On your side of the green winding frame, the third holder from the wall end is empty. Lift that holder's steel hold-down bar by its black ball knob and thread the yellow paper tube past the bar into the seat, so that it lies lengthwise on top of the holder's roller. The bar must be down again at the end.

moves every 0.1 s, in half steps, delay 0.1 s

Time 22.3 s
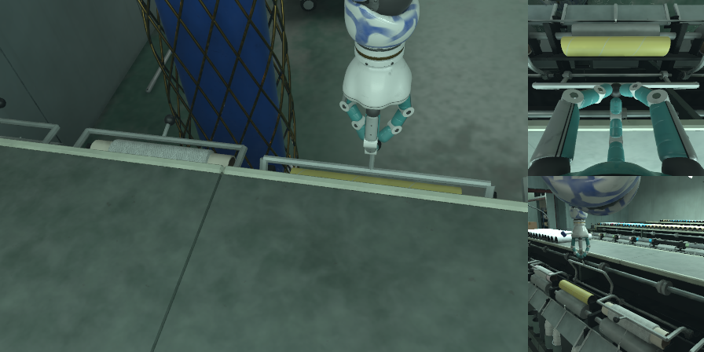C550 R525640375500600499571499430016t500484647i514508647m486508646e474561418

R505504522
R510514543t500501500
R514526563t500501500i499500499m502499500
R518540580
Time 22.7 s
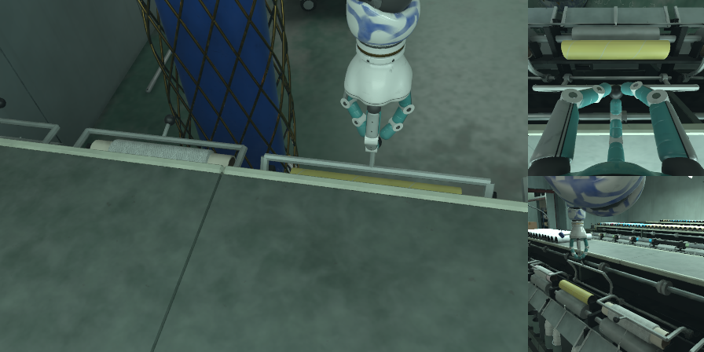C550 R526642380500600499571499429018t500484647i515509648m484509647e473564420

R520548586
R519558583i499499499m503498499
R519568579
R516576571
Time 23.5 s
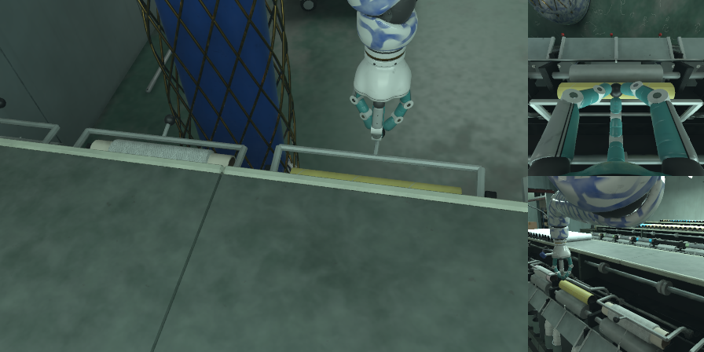C550 R532665402500600499571500429015t500484646i515508647m487507646e474582432

R505546522
R503528513
R501514507m499500500
hold
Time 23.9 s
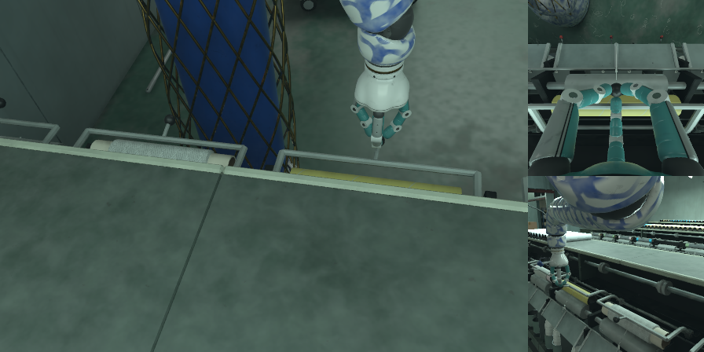C550 R533671405500600499571500429015t500484646i514508647m487507646e475585433

Rt500500501
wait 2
R499486502t500496500i502502500m497502501
R499468502t500493499i505503499m494504500
R499434502t500482500i516509500m483510500
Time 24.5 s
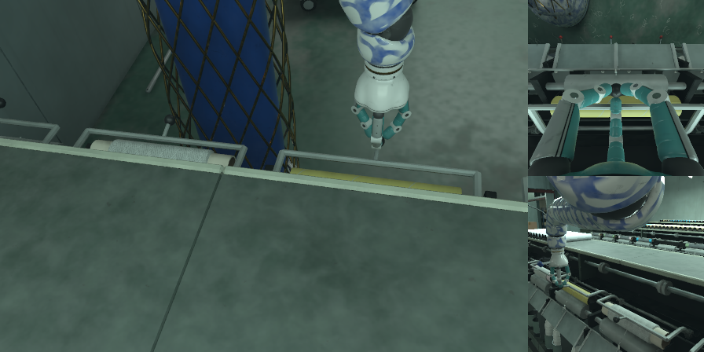C550 R533670405500600499571500430018t500483647i515509647m485508647e474585433

R501406503t500495500i505502500m495503500
R499386502t500489500i512506500m489506500
R496386503t500496500i505503500m496502500
R498406504t500483500i515509500m486508500e498436495
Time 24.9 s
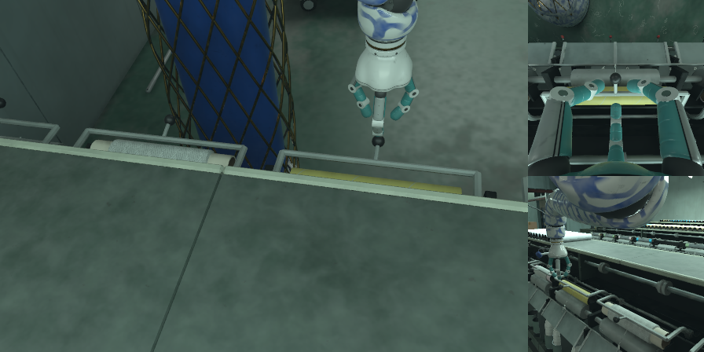C550 R533655405501600499571499429043t500470647i525514647m474515647e473577433

R500430504t500475500i522513500m478513500
R500460504t500466500i530517500m470517500e499450488
Rt500463499i533519499m466520499
R499492502t500475500i522513500m478513500
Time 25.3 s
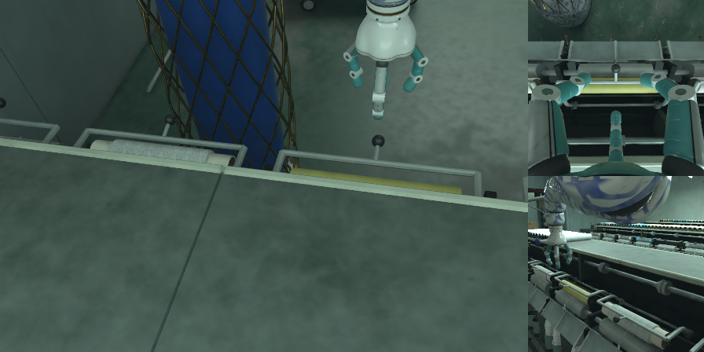C550 R533644405500600499571499430102t500440648i551529648m449529648e472568432

Rt500485499i515509499m485509499
hold
Rt500497499
hold
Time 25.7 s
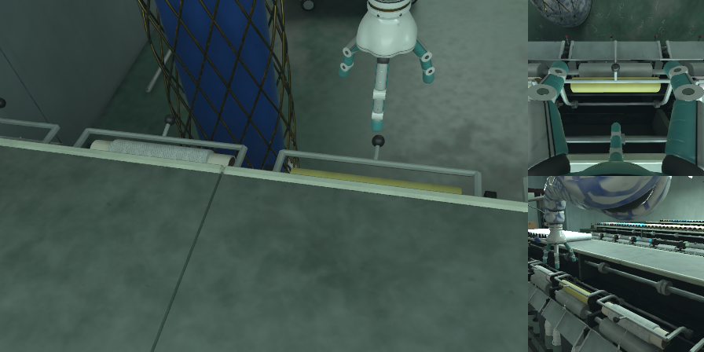C550 R533644405500600499571499430142t500419647i571541647m429541647e473568432

Rt500499500
R498500504
hold
hold
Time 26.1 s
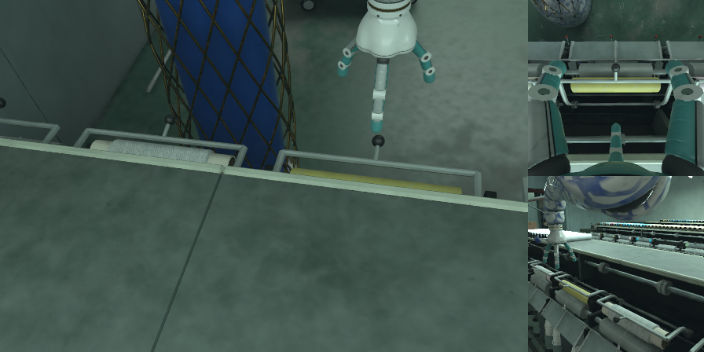C550 R533644405500600499571499430142t500418646i571541647m429541647e473568432

hold
hold
hold
R499500502
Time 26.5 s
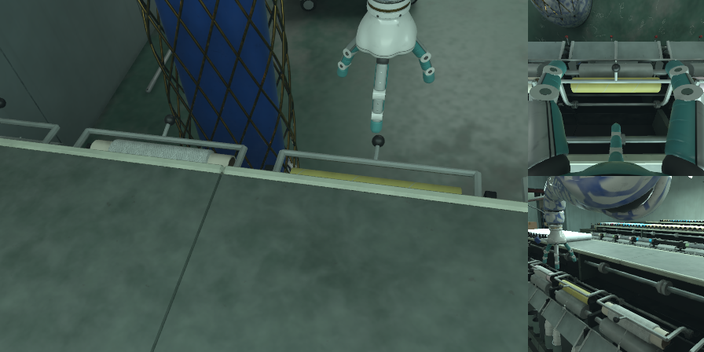C550 R533644405500600499571499430142t500418647i571541647m429541647e473568432

hold
hold
hold
hold
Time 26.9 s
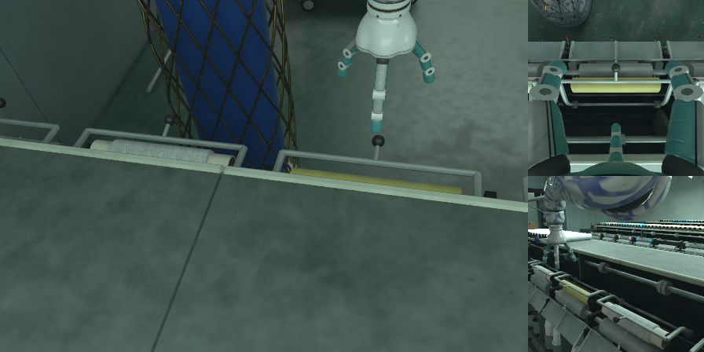C550 R533644405500600499571499430142t500418647i571541647m429541647e473568432

done
